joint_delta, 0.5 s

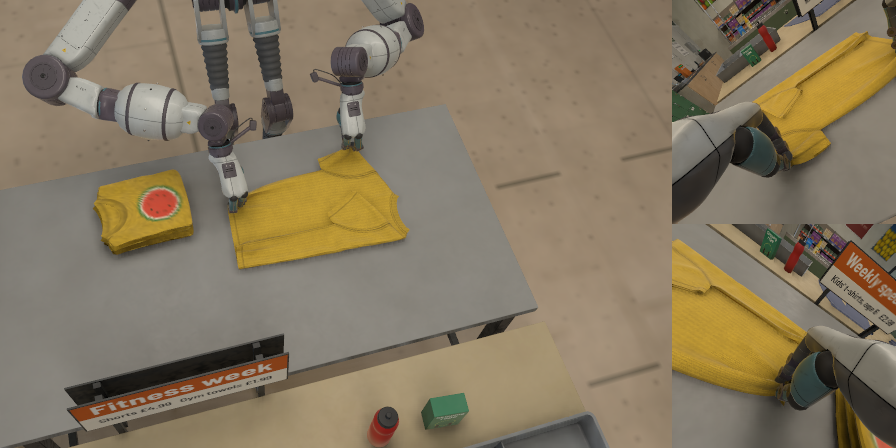R joints 76 52 -73 122 28 -75 70, 645 -159 22, 0 0 -100, 100 0 0, 0, tips 20 44 153, 30 62 155, 5 61 154. L joints 33 37 -23 136 18 -95 40, 543 191 55, -3 1 -100, -100 0 3, 0, tips 20 -53 153, 29 -63 154, 3 -62 154. Torso joints 459. Base. Camera 1716 -311 1795, -46 20 -87, 27 96 7

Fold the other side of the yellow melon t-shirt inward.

R513497507491545488481500t505537484i499475488m502490495 L551484501473537458488500t507464482i500522489m504512493 B500500500
